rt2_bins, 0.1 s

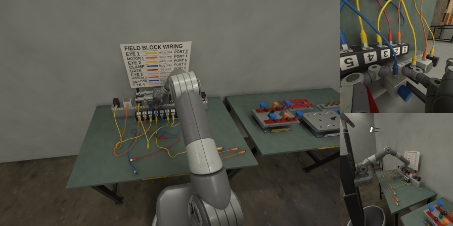R 751 198 130, 6 65 -75, 3 75 66, 25, tips 0 -25 158, 30 124 157, 0 22 160, -30 124 158. Base. Head -8 47. Camera 19 146 815, 67 -9 -73, -14 -99 0

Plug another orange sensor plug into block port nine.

0 120 126 133 124 129 128 214 128 128 128 128 128 128 128 128 128 128 128 128 128 128 128 128 128
